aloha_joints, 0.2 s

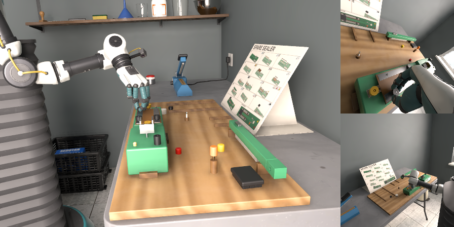R joints 9 2 92 -34 -90 73, 431 -341 91, 0 0 -100, 24 -97 0, 9, tips 12 34 123, 24 56 125, 7 60 125, -10 42 56, -22 42 51. Torso joints 397. Base. Camera 121 -1200 315, 42 87 -27, 89 -45 -5
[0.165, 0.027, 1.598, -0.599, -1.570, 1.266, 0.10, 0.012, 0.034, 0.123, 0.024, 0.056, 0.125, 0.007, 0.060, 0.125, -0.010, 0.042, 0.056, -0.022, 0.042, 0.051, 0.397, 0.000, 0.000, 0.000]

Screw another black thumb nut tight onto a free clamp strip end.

[0.168, 0.027, 1.601, -0.597, -1.573, 1.264, 0.12, 0.012, 0.030, 0.123, 0.024, 0.058, 0.125, 0.009, 0.062, 0.125, -0.010, 0.041, 0.057, -0.021, 0.042, 0.051, 0.397, 0.000, 0.000, 0.000]
